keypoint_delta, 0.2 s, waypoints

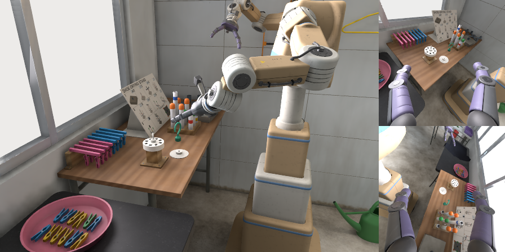R 179 148 1463, -27 58 -77, -93 -36 5, 126, tips 0 -74 146, 0 74 147. L 11 309 879, -32 45 84, 85 -25 46, 126, tips 0 75 146, 0 -74 147. Base. Camera 648, 0 38 92, 100 1 0

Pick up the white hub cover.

R500500500500500500500500500 L500500500 B505527494
